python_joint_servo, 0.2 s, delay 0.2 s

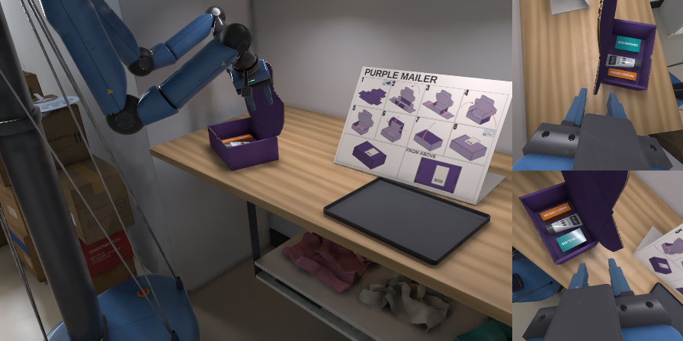R joints 8 6 116 26 -102 -71, 523 -180 221, 37 39 -85, 91 -33 24, 40. L joints 11 24 92 34 -110 -86, 585 191 225, 13 -52 -85, -99 -5 -13, 40. Torso joints 781. Base. Camera 119 -1275 559, 29 86 -43, 93 -36 -9
right.servo_j([0.141, 0.113, 2.032, 0.460, -1.774, -1.248])
right.gripper.move(0.040)
left.servo_j([0.187, 0.419, 1.608, 0.601, -1.918, -1.506])
left.gripper.move(0.040)
torso.move(0.781)
base.move(0.000, 0.000, 0.000)

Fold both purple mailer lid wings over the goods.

right.servo_j([0.156, 0.431, 1.584, 0.602, -1.911, -1.497])
left.servo_j([0.144, 0.497, 1.396, 0.587, -1.917, -1.520])
